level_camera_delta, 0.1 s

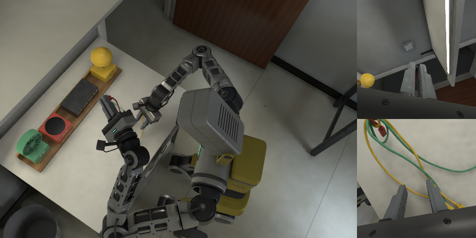R 0 1449 619, -36 89 -26, -59 0 81, 35. L -115 987 493, -53 -9 85, 51 -83 23, 7. Base. Camera 1516, 11 91 41, 99 -12 0

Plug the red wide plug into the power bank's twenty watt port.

R500509475502497497500 L500500500500500500493 B500500500
